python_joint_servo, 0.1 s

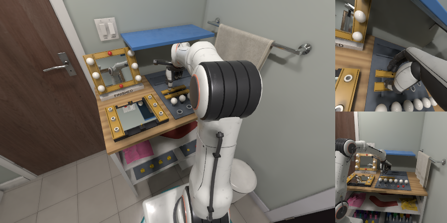R joints 15 13 96 -6 38 -8, 708 -129 90, 4 8 -100, 95 -30 2, 42, tips 21 35 176, 33 98 179, 9 98 178, -14 57 94, -31 56 84. Torso joints 335. Base. Head -20 45. Camera 18 129 584, 67 -24 -71, -34 -94 0
arm.servo_j([0.254, 0.224, 1.673, -0.098, 0.668, -0.138])
arm.gripper.move(0.042)
arm.move_thumb(0.021, 0.035, 0.176)
arm.move_index(0.033, 0.098, 0.179)
arm.move_middle(0.009, 0.098, 0.178)
arm.move_ring(-0.014, 0.057, 0.094)
arm.move_little(-0.031, 0.056, 0.084)
torso.move(0.335)
base.move(0.000, 0.000, 0.000)
head.move(-0.342, 0.784)

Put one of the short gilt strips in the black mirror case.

arm.servo_j([0.295, 0.269, 1.627, 0.040, 0.687, -0.408])
arm.move_thumb(0.021, 0.035, 0.177)
arm.move_little(-0.030, 0.056, 0.085)
head.move(-0.341, 0.784)
